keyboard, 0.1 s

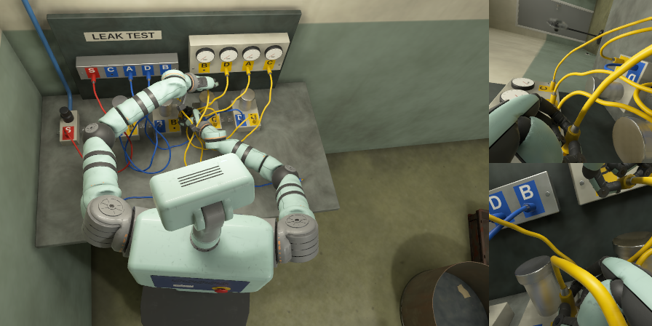R -75 1249 749, -86 48 17, 20 1 98, 0, tips 16 28 91, 15 50 92, 5 29 66. L 25 1145 828, 7 83 55, -96 20 -18, 0, tips 14 -27 90, 15 -49 92, 5 -29 67. Base. Camera 1340, 13 90 41, 99 -14 0

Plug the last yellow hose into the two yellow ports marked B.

R> a1 f1 w1 L> a1 f1 w1
